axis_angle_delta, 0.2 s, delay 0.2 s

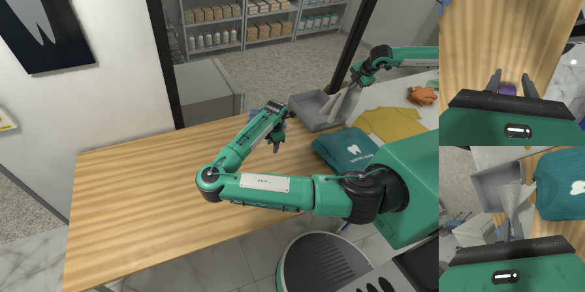R 622 -215 329, 36 0 -93, -93 0 -36, 8. L 475 260 222, -1 -9 -100, -100 0 1, 46. Base. Camera -111 679 990, 64 -19 -74, -31 -95 -2

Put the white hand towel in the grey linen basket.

right position: 0.0 0.1 0.1; rotation: -0.31 -0.55 -0.77 0.3; gripper: 0.5
left position: -0.1 0.1 0.0; rotation: -0.99 -0.15 0.04 0.2
base: 0.0 -1.1 0.0
